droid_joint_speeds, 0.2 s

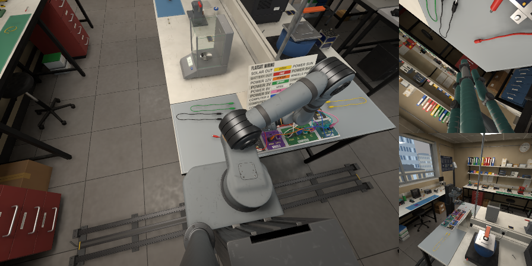R joints 3 72 61 112 9 77 -107, 377 -90 1002, 26 81 -52, -16 -49 -86, 27. Torso joints 894. Base. Camera 3 157 1709, 46 -8 -89, -17 -98 0

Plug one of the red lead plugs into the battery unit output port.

[0.12, -0.08, 0.90, -0.40, 0.16, -0.21, -0.21, 0.79, 0.001, 0.000, 0.000, 0.00]
